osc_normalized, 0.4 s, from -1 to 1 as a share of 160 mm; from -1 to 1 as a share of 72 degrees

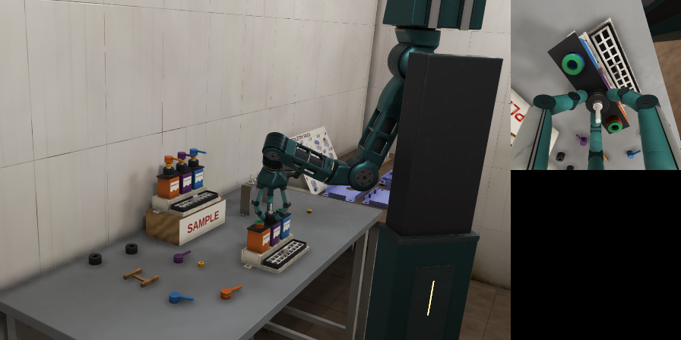R 208 337 134, 0 0 -100, -96 26 0, 33, tips 0 -24 151, 24 14 152, -20 12 152. Base. Camera -1226 787 702, 93 -26 -28, -25 -97 6

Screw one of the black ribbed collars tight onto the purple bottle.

[-0.004, -0.002, -0.003, 0.002, 0.002, 0.681, 0.50, 0.000, -0.030, 0.014, 0.013, 0.011, 0.009, 0.016, -0.007, 0.007, 0.000, 0.000, 0.000]
